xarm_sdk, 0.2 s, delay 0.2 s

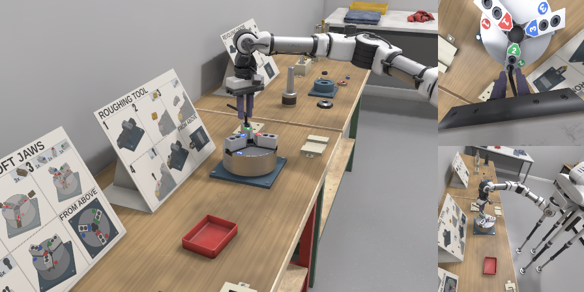R 857 -44 155, -2 2 -100, 55 83 0, 20. Base. Camera 378 1203 688, 37 -82 -43, -91 -41 -1
arm.set_servo_cartesian([856.8, -44.4, 154.6, 179.8, -1.4, 146.5])
arm.set_gripper_position(155)
base.move(0.0, 0.0, 0.0)

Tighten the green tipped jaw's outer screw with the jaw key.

arm.set_servo_cartesian([856.8, -44.4, 152.6, 179.8, -1.4, 146.5])
arm.set_gripper_position(0)
